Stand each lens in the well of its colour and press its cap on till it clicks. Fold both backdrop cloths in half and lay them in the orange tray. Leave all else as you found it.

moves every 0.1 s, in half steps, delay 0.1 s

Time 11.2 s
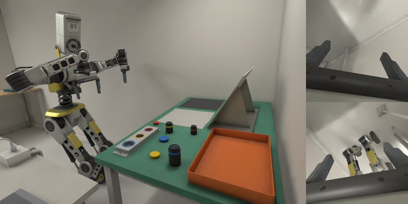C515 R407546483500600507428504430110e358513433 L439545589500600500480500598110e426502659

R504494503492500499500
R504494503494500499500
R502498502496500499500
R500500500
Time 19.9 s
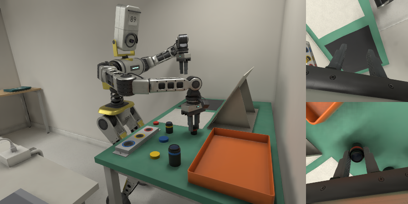C515 R541586435500600500418500443029e469528431 L548532539500600500466500594045e547492610

R500484500500500500490
R496466499
R484446502
R469432506
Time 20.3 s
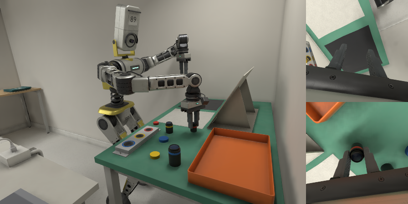C515 R540579435500600500418500443029e468525430 L548532539500600500466500594045e547492610

R446436511
R425448514
R413464516
R409478518
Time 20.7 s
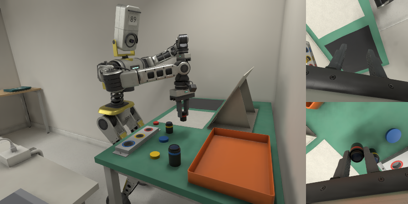C515 R527568437501600499418500443029e458521425 L548532539500600500466500594045e547492610

R404492519e418492480
R402502519e413492486
R405512517e412498492
R407522517e410498495
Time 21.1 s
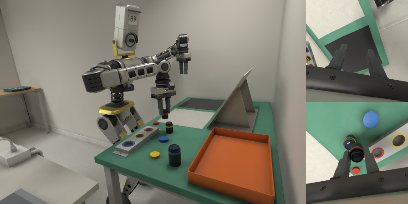C515 R503567441500600499418500443029e435519420 L548532539500600500466500594045e547491610

R417532517e419500503 Le498502502
R433536515
R458536508
R481532503
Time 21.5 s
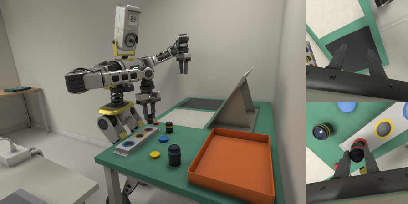C515 R489574444500600500418500443029e422519420 L548532539500600500466500594045e547492610

R494518501
R498506500
hold
hold
R502510502
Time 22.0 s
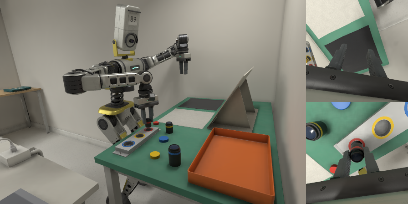C515 R488577444500600500418500443029e420520420 L548532539500600500466500594045e547492610

R499522504
R500528502
R500526500
R500524500
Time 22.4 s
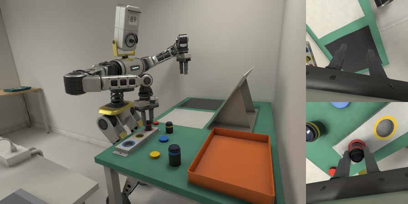C515 R488581445500600500418500443029e420521420 L548532539500600500466500594045e547492610

R500522500
R500512500
hold
hold
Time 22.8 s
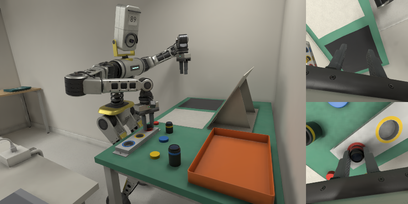C515 R488585445500600500418500443029e420522420 L548532539500600500466500594045e547492610

R500500500500500500513
hold
hold
hold
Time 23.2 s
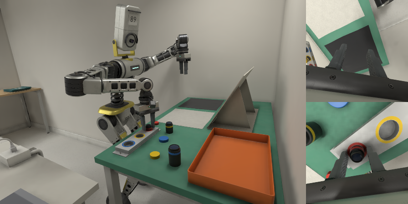C515 R488585445500600500418500443042e420522420 L548532539500600500466500594045e547492610

R500494500
R502480500
R512466500500500500506
R533458497
R555460496500500500513
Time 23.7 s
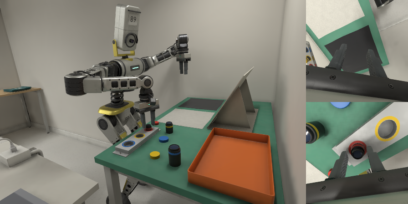C515 R490580444500600500418500443048e423521420 L548532539500600500466500594045e547492610

R574468494
R577478495500500500503e575496498
R573482496e572498504
R559484498e558502506
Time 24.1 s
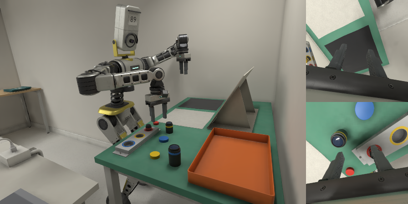C515 R506573443500600500418500443059e439521420 L548532539500600500466500594045e547492610

R539492497e540498506
R523494497
hold
hold
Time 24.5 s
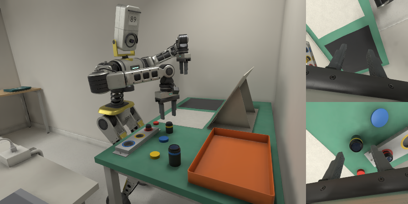C515 R513571443500600500418500443059e445521421 L548532539500600501466500594045e547492610

hold
R500516500
R500534500502502500500
R498548500
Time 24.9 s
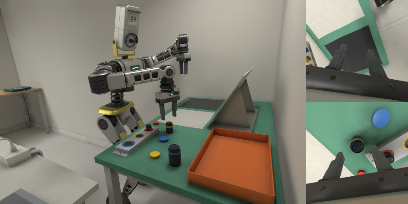C515 R513575443500600500418500443059e445522421 L548532539500600500466500594045e547492610

R500554500
R500548502
R500534502
R500516500
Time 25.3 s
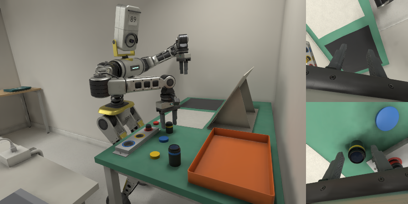C515 R513584444500600501418500443059e444525421 L548532539500600500466500594045e547492610

hold
R500500500
R500500500500500500460
R500500500500500500460
R500500500500500500460
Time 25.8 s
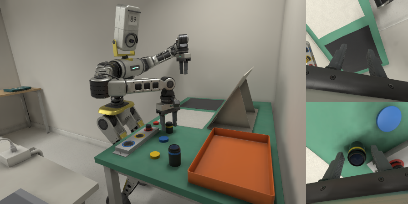C515 R513585443500600501418500443058e444526421 L548532539500600500466500594045e547492610

R500500500500500500465
R500498500
R500482500
R496464497
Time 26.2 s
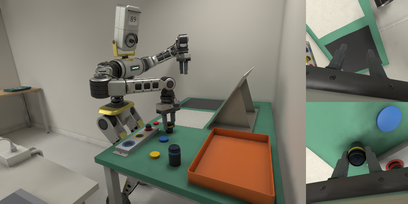C515 R513584443500600501418500443035e444526421 L548532539500600500466500594045e547492610

R485442494
R469428488
R443440476
R422464469
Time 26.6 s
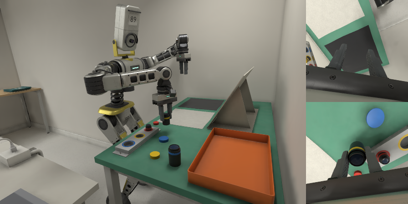C515 R508572441501600501418501443035e440522420 L548532539500600500466500594045e547492610

R410490465
R408512465
R416526466
R426532469
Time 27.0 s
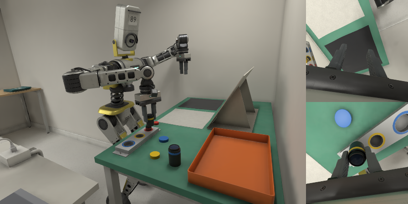C515 R489571433500600501418501443035e420519420 L548532539500600500466500594045e547492610

R444528478
R465518487
R485508492
hold
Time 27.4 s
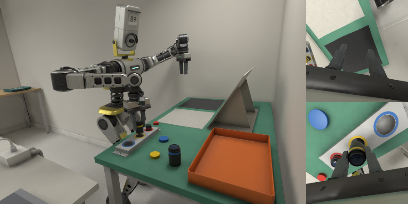C515 R478577429500600501418501443035e406517424 L548532539500600500466500594045e547492610

R500500500
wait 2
R500510500
R500520502
R500526500
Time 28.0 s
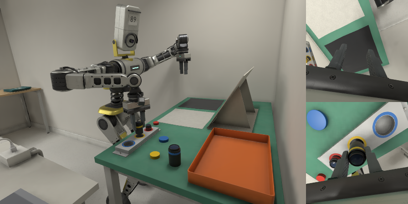C515 R478578429500600501418500443035e406517424 L548532539500600500466500594045e547492610

R500524500
R500522500
R500520500
R500512500
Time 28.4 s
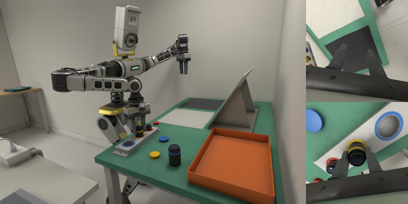C515 R478584429500600501418500443035e407518423 L548532539500600500466500594045e547492610

hold
R500500500
hold
R500500500500500500513
hold
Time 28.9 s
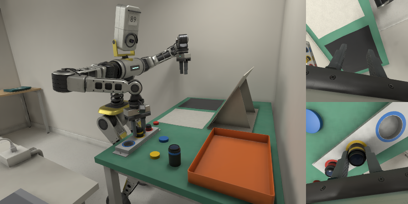C515 R478585429500600501418500443035e407518423 L548532539500600500466500594045e547492610

hold
hold
R502500498
R510496487498502500500
R518490472496504497507
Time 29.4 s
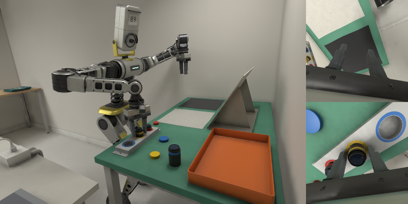C515 R478585429500600501418501443048e407518423 L548532539500600500466500594045e547492610

R531484454494506497500
R543478437494506497512
R552474429494508497500
R555472425493510495515
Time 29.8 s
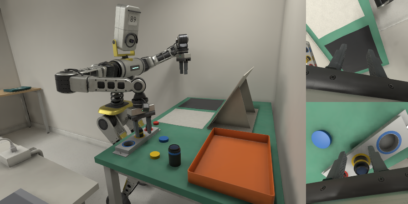C515 R485581419502600497415500447048e412519422 L548532539500600500466500594045e547492610

R554472421491510495500e550496489
R554472421490510497500e556496492
R555470421490510497500
R553472423492510497503
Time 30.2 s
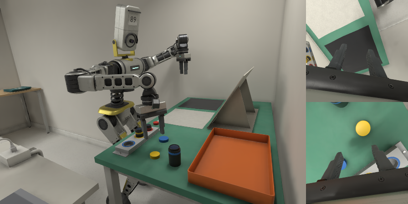C515 R499574400505599491411500454063e427520419 L548532539500600500466500594045e547492610

R549474426492510497500
R543478435492508497500
R533482450492506497500
R523488469
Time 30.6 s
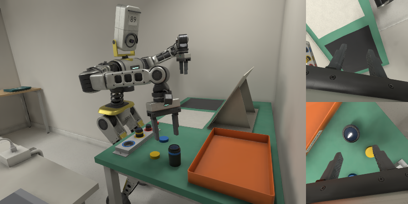C515 R508569386506599486408500460066e438519420 L548532539500600500466500594045e547492610

R510494483
R503498494498500500500
R500500500
hold
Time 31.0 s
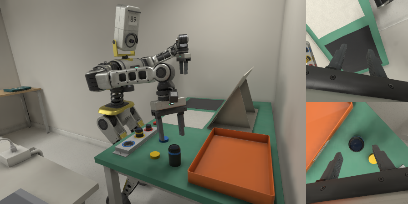C515 R512567382506598484408500461066e442519420 L548532539500600500466500594045e547492610

hold
R500502500
R500502500
R500502500
hold
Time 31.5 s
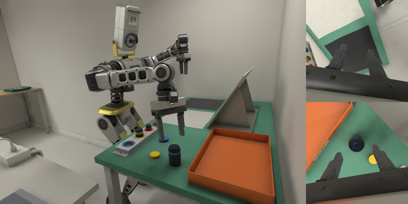C515 R511567382506598484408500461066e442519420 L548532539500600500466500594045e547492610

hold
R500518498
R503536494
R505552493500500498500
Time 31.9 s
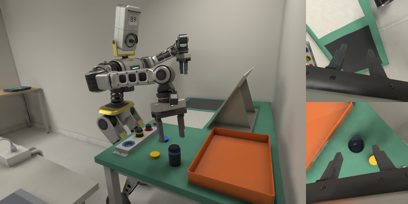C515 R512571381506598484408500461066e443520420 L548532539500600500466500594045e547492610

R505560491
R503554492
R501538494
R501520496
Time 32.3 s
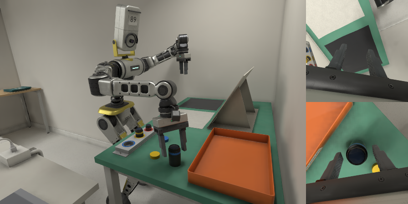C515 R512583379507598484408500461066e444524421 L548532539500600500466500594045e547492610

hold
hold
R500498500500500500460
R500498500500502500460
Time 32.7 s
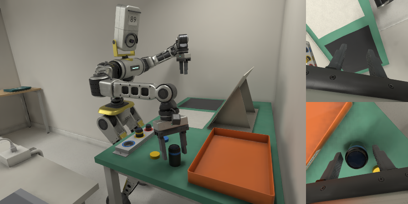C515 R513584379507598484408500461064e445525421 L548532539500600500466500594045e547492610

R500500500500502500460
R500500500500500500460
R500498500
R498484502
R491466507
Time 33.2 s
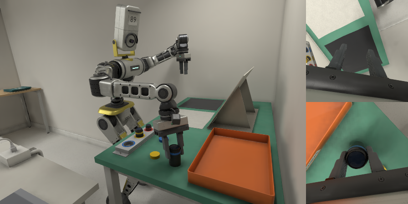C515 R513583379507598484408500462041e444524421 L548532539500600500466500594045e547492610

R473450520
R453446534
R435454547
R425468556
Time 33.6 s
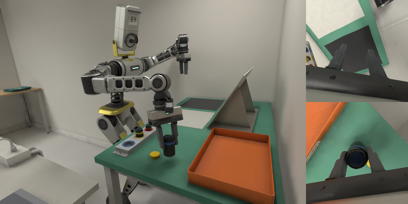C515 R507574383507598484408500462041e436521420 L548532539500600500466500594045e547492610

R421484560
R417496561
R417504561
R419510561
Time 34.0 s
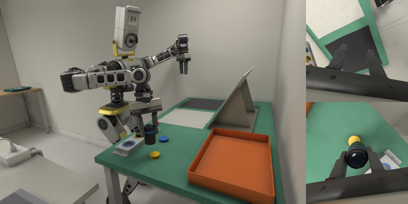C515 R489570396507598483408500462041e415518421 L548532539500600500466499594045e547492610

R423516558
R430520551
R448516537
R468510526
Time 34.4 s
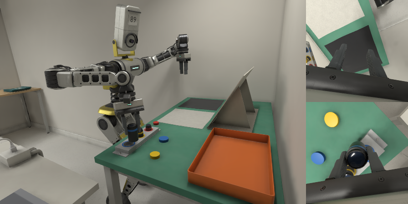C515 R471574409507598484408500462041e395513429 L548532539500600500466500594045e547492610

R484506512
hold
R500498500
hold
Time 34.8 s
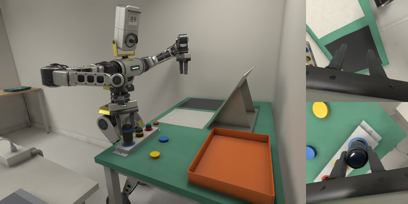C515 R468575411507598484408500462041e393513430 L548532539500600500466500594045e547492610

hold
R500500500
R500506500
R498516500
R498522500
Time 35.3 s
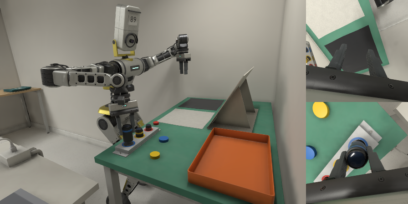C515 R468576411507598484408500462041e393513430 L548532539500600500466500594045e547492610

R500524500
R500524500
R500522500
R500516500
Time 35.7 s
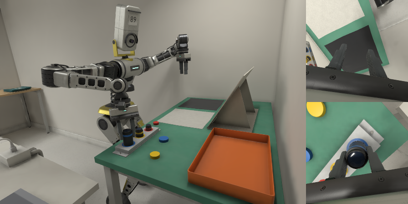C515 R468581411507598484408500462041e394513429 L548532539500600500466500594045e547492610

hold
R500500500
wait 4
R500498500
hold
hold
R500500500500500500513
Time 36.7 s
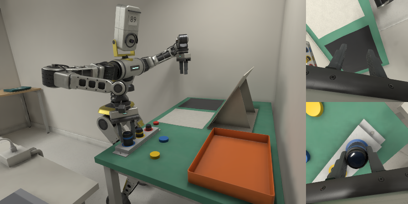C515 R468582411507598484408500462041e394513429 L548532539500600500466500594045e547492610

hold
hold
hold
R500490500
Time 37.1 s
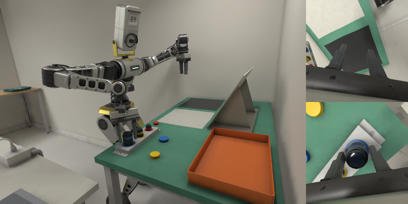C515 R468582411507598484408500462054e394513429 L548532539500600500466500594045e547492610

R500472500
R505450511502500500500
R512430528504500503500
R525436550506500503500
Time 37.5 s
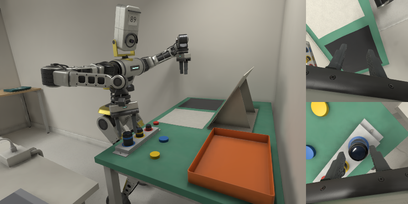C515 R468574413507599485408501462054e393512430 L548532539500600500466500594045e547492610

R538464576508500503500
R546490591508498503500
R549506598508498503500
R549514598508500503500e577518468
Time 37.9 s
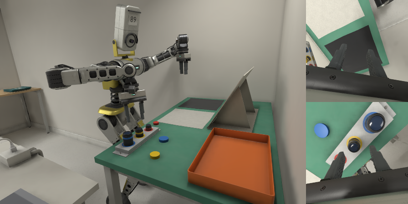C515 R478568433504599491408500461054e405516424 L548532539500600500466500594045e547492610

R547514595506500503500e583514471
R547514595506500503503
R547514597508500503500
R547514595508500503500
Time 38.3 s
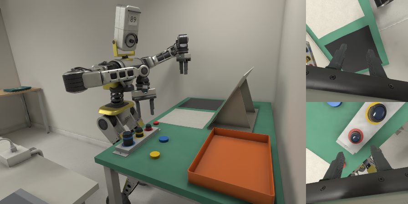C515 R487570452502600494408500461057e420519420 L548532539500600501466500594045e547492610

R544512591508500501500
R536510576508500501500
R525506552
R516504530502500500500
